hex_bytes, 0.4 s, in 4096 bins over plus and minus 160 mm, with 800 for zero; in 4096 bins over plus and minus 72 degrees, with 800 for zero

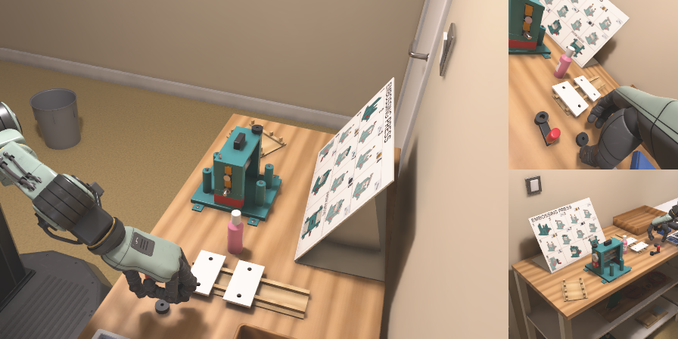R -140 717 551, 0 100 0, 100 0 0, 45, tips 19 24 149, 31 88 150, 8 89 150, -13 49 80. Camera 774, 3 61 79, 100 -5 0

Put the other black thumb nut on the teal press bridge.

8037FE8288008008009B0800800800800800800800800800800800800
